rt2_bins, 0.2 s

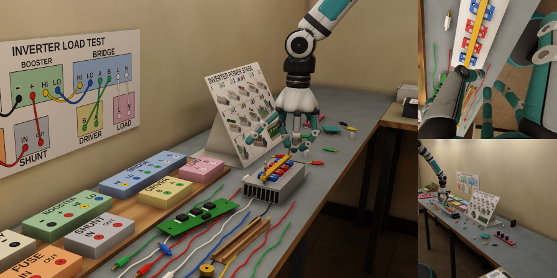R 494 122 151, -4 3 -100, -84 53 5, 28, tips 0 -22 147, 113 -37 129, 13 17 146, -13 18 146, -112 -36 129. Base. Camera 168 1255 523, 43 -85 -30, -89 -46 5

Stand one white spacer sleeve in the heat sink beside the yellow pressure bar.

0 128 92 124 128 126 107 210 128 128 128 128 128 128 128 128 128 128 128 128 128 128 128 128 128 128
